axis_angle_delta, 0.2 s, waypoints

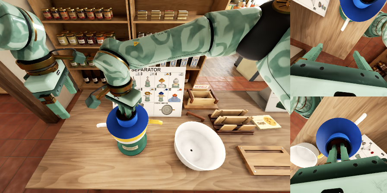R 386 70 249, 0 0 -100, 50 87 0, 13. L 387 250 313, 0 0 -100, -97 -25 0, 99. Base. Head 0 46. Camera 153 0 579, 70 0 -72, 0 -100 0

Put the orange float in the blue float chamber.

right position: -0.1 0.0 -0.4; gripper: 0.0
left position: 0.0 0.0 0.0; rotation: -0.90 0.42 -0.14 0.1
base: 0.0 0.0 0.0
